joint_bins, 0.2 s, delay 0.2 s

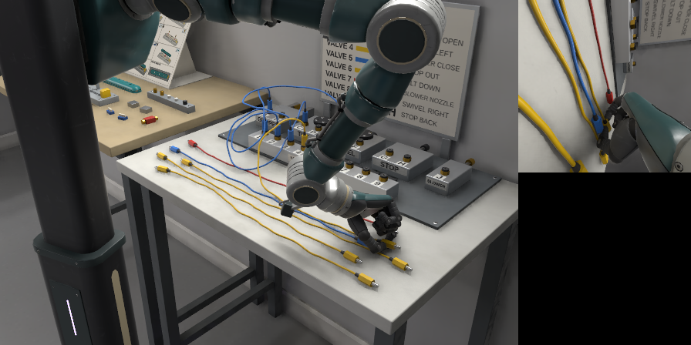R joints 38 83 -121 116 -20 -81 102, 187 -496 1, -16 -67 -73, 97 -24 0, 1, tips 17 36 106, 19 60 107, 6 43 66, -10 40 59, -21 40 54. Torso joints 839. Base. Camera -656 -643 600, 79 39 -46, 43 -90 -2

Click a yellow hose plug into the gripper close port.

134 158 136 152 124 147 119 0 128 127 129 127 129 128 128 129 127 127 129 127 128 129 127 128 128 128 128
